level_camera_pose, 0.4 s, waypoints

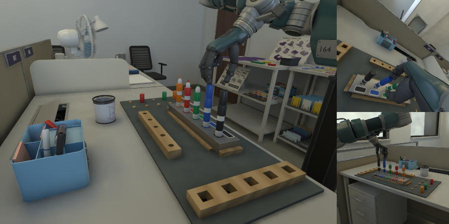R 147 113 566, -2 100 0, -99 -2 -15, 39, tips 15 22 125, 24 77 127, 6 75 128, -10 40 66, -21 39 59. Base. Camera 304, 1 36 93, 100 -3 0
R537528391498600500401498485039t500500500i500500500m500500500r500500500l500500500 B500500500

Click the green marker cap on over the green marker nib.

R522528424500600500401500485036i499496498m500498498r500500499
